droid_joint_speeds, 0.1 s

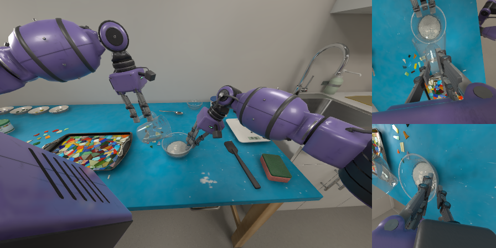R joints 121 17 -75 66 -68 72 -148, 508 312 60, -31 39 -87, 55 -67 -50, 17. L joints -41 88 90 113 111 -96 147, 390 459 196, 9 -11 -99, -77 -63 0, 21. Torso joints 347. Camera 191 60 439, 61 55 -57, 67 -74 0

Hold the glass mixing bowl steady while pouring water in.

[0.00, 0.00, 0.00, 0.00, 0.00, 0.00, 0.00, 1.00, 0.00, 0.00, 0.00, 0.00, 0.00, 0.00, 0.00, 1.00, 0.000]
